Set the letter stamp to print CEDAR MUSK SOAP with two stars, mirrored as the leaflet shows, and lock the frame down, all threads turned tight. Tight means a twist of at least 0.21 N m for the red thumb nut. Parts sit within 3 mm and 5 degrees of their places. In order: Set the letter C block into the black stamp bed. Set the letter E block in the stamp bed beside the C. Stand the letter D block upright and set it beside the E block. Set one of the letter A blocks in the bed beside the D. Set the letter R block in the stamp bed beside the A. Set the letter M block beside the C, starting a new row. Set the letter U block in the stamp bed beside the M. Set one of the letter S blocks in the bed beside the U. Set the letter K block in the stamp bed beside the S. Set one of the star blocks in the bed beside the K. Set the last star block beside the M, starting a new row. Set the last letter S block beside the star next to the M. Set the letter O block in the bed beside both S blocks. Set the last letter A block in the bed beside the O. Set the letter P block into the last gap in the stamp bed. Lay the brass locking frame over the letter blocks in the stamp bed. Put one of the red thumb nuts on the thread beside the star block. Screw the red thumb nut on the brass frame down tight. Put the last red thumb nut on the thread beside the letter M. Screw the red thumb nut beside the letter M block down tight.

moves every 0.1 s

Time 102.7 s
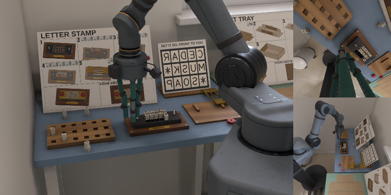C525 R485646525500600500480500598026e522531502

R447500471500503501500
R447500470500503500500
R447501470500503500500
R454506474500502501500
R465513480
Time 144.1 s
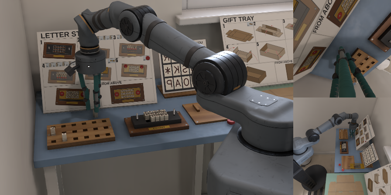C525 R450656562500600500600500499026e491571520

R500502500
hold
hold
R500499500500500500474
hold
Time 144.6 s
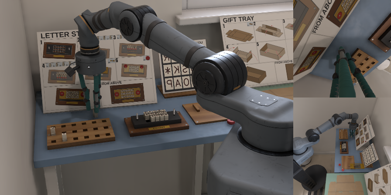C525 R451657562500600500600500499025e491571520

R500500500
hold
hold
hold
hold
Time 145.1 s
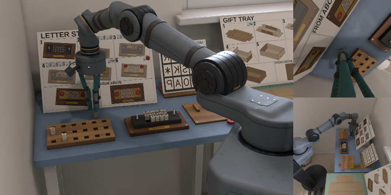C525 R451657562500600500600500499014e491571520

hold
hold
hold
R500486500500496500500
R501472499500490500500
R507465496500477500500
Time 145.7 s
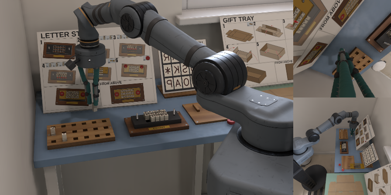C525 R451649561500600500599500510013e492568520

R514468492500464499500
R521477489500457499500
R525488486499456499500
R526495486499456499500
R525498486499455499500
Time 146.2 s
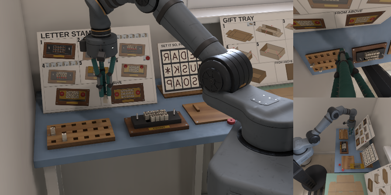C525 R463640555500600501561499579013e502550516

R524500487500455499500
R523500487500455499500
R523500487499455499500e520487496
R523500488499456499500e520489497
R524501488499456499500e519489496
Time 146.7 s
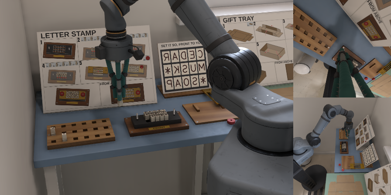C525 R474640549501600501490499599013e513540512

R523500487499455499500
R524500486499455499500
R526500486500455499500
R529501485500455499500
R530504484499457499500
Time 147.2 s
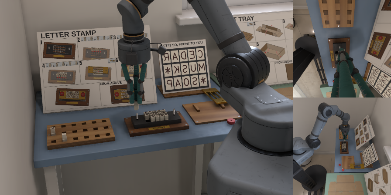C525 R490640541501600501414501551013e525533508

R527510485499465499500
R521515489499475499500
R512514494499487499500
R504511498
R500506499500499500500
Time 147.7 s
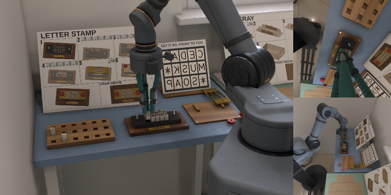C525 R497647537502600500402502522013e530532508

R499502500
hold
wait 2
R501502500
R501504500
R501505500
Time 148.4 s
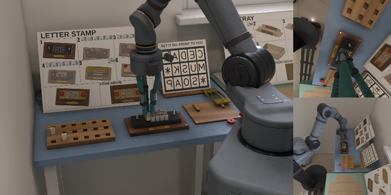C525 R498648537502600500402502521013e529533509

R500504501
R500504500
R500504500
R500505500
R500504500
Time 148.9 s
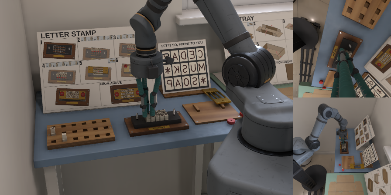C525 R498650537502600500402502521013e528534509

R500503500
hold
hold
hold
R500499500500500500512
hold
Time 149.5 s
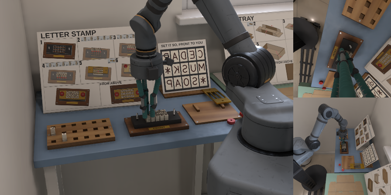C525 R498651537502600500402502521014e528534510

R500500500
hold
hold
hold
R501496501500501500500
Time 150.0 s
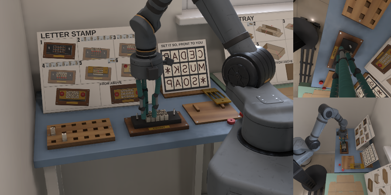C525 R498651537502600500402502521026e528534510

R502490502
R511487509500502500540
R525490520499504500540
R538495531499507500540
R546499537499510500540
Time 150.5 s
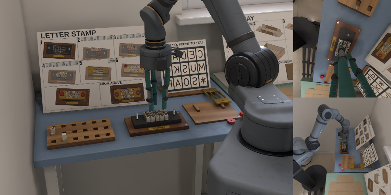C525 R507646546502600499404502528039e536532513

R548500539498512500540
R549500540498513499540
R549500540499514499539
R549500540499514499500
R549499540499514499500
